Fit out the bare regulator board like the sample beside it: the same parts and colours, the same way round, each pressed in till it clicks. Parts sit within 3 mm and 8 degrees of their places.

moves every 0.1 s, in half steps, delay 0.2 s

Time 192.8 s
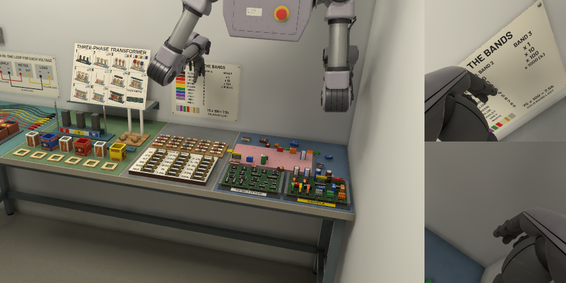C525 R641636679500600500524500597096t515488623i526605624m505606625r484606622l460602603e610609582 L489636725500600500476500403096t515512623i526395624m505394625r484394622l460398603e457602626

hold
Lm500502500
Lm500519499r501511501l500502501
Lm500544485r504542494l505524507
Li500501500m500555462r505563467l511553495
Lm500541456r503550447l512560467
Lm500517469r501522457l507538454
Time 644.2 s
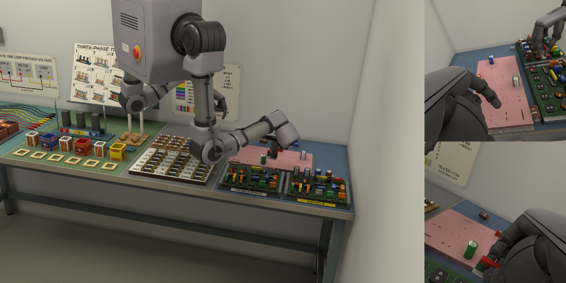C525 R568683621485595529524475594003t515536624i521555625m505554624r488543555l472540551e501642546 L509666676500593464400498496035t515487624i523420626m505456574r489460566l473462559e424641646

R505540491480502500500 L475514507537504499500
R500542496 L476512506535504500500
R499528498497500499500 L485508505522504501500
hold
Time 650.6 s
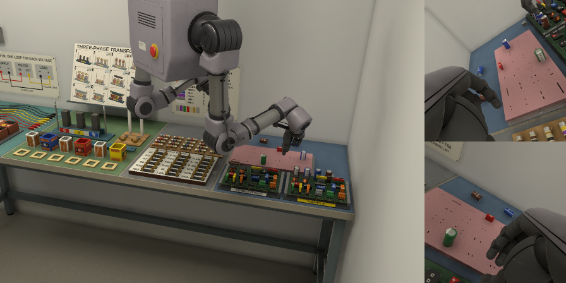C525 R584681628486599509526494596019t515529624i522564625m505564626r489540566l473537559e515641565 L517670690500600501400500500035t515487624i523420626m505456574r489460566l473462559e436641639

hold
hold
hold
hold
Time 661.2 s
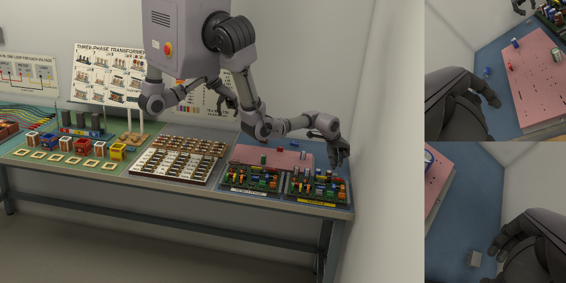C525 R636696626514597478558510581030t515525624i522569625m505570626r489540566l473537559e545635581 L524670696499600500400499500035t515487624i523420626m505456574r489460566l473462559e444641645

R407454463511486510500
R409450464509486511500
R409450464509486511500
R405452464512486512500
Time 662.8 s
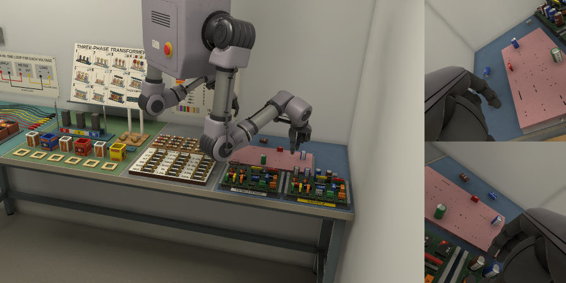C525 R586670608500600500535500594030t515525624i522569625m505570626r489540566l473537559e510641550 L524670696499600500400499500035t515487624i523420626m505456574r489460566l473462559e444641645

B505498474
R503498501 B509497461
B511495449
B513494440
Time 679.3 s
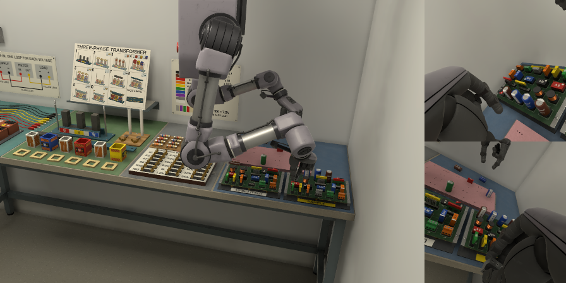C525 R578672558494599512548493587009t515535624i522559625m505559625r488543556l472540551e492640536 L590667649508599488425514565021t515478624i523429626m505457574r489460566l473463559e491640665

R499504494
L502500499
hold
hold
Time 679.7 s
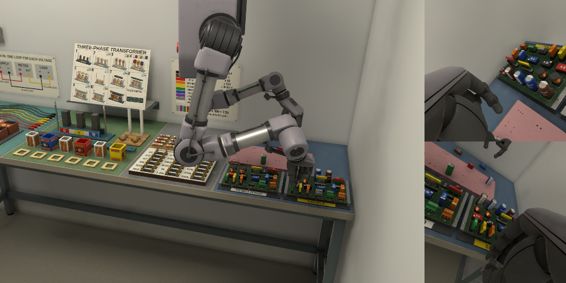C525 R577675553501600502550497587009t515535624i522559625m505559625r488543556l472540551e488639537 L590670653500600501417500556021t515478624i523429626m505457574r489460566l473463559e495641656

hold
B497502503
B489509513
B477518526
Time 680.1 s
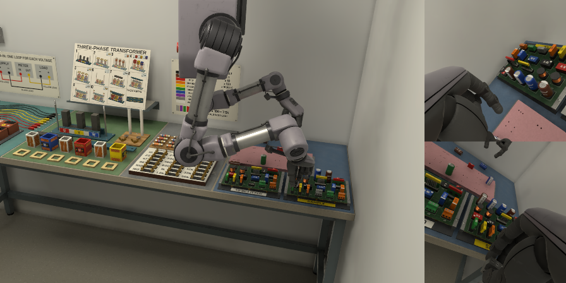C525 R577675553501600502550497587009t515535624i522559625m505559625r488543556l472540551e488639537 L591670653500600501417499556021t515478624i523429626m505457574r489460566l473463559e495641655

B466526539
B459531548
B454534553
B452536554
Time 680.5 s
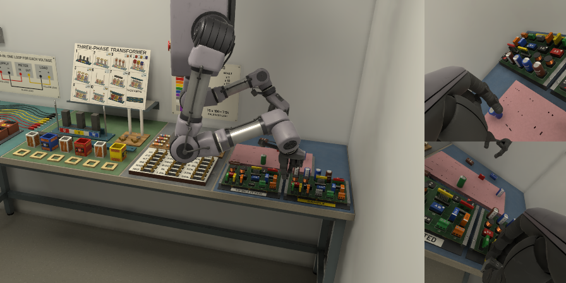C525 R569675568501600503542497591009t515535624i522559625m505559625r488543556l472540551e484640543 L574670669500600501413499549021t515478624i523429626m505457574r489460566l473463559e483641662

B456533550
B462528543
B471522534
B483513521
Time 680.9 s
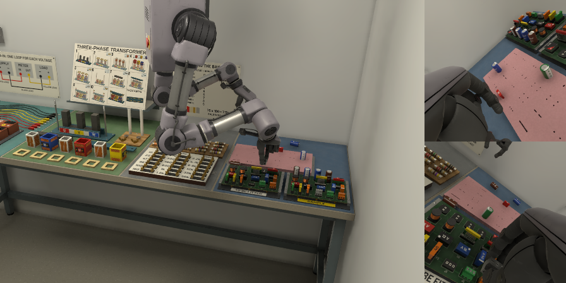C525 R553675594500600503527497596009t515535624i522559625m505559625r488543556l472540551e472640556 L542670694500600501406499535021t515478624i523429626m505457574r489460566l473463559e452641673

B494505508
hold
hold
hold
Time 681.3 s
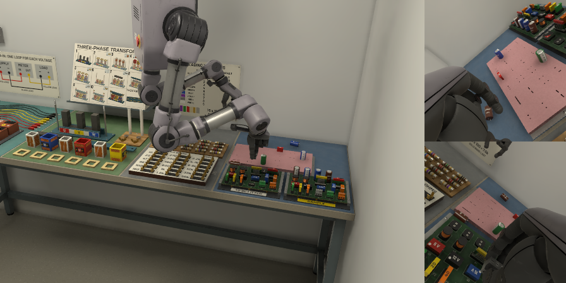C525 R546675602501600503522497597009t515535624i522559625m505559625r488543556l472540551e466640561 L530670701500600501404500530021t515478624i523429626m505457574r489460566l473463559e438641676

hold
hold
R498534501
R496570500
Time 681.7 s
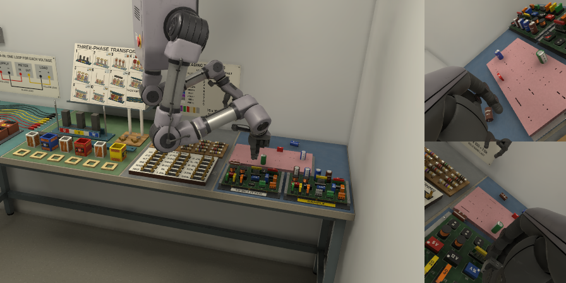C525 R547675601501600503523497597009t515535624i522559625m505559625r488543556l472540551e467640560 L531670701500600501405499530021t515478624i523429626m505457574r489460566l473463559e439641675

R496582500
R497576499
R500562500t506537481i498475488m500478487
R500546500
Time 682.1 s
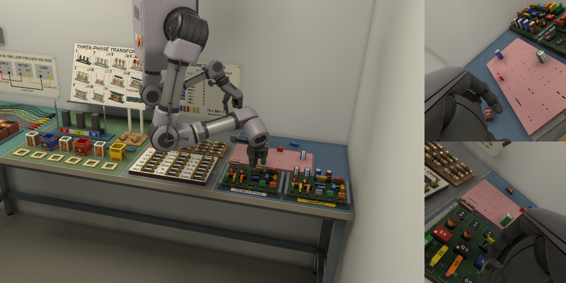C525 R546689601500600503522497597009t515535624i522559625m505559625r488543556l472540551e465639561 L531670701500600501405499530021t515478624i523429626m505457574r489460566l473463559e439641675

R500524500
R500508500
hold
hold
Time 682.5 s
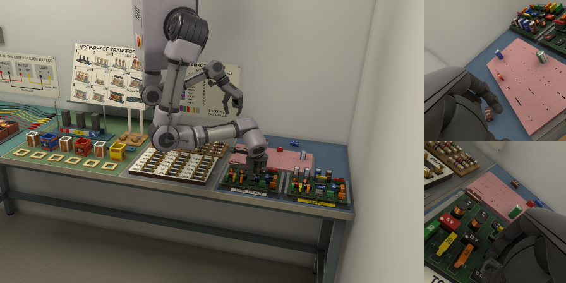C525 R546697601501600503522497597009t516534624i521559625m505558625r488543556l472540551e465639562 L531670701500600501405499530021t515478624i523429626m505457574r489460566l473463559e439641675

R499510498
R499520498
R502520499
R502514499500498500500
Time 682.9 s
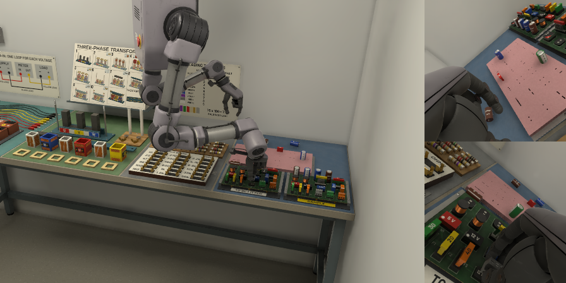C525 R546699601500600503522497597009t516534624i521559625m505558625r488543556l472540551e465639562 L531670701500600501405499530021t515478624i523429626m505457574r489460566l473463559e439641675

R500508500
hold
hold
hold
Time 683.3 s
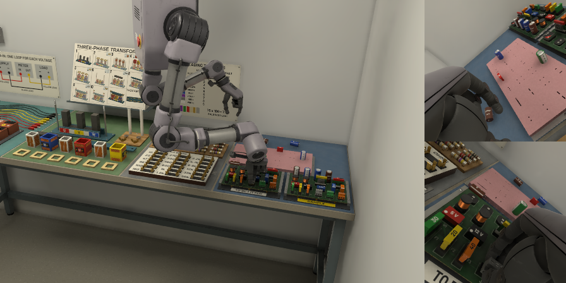C525 R546701601500600503522497598009t516534624i521559625m505558625r488543556l472540551e466640562 L531670701500600501405499530021t515478624i523429626m505457574r489460566l473463559e439641675

hold
R502502499t505539479
Rt505541477i498474487m500478486
R502504499
R500506500
R499508498500500500500
R498510496
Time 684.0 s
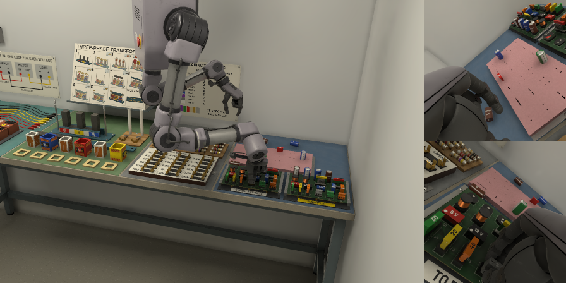C525 R546702601500600503522497598009t515534624i521559625m505558625r488543556l472540551e466640562 L531670701500600501405499530021t515478624i523429626m505457574r489460566l473463559e439641675

R497514497
R496516495
R494520496
R493522494
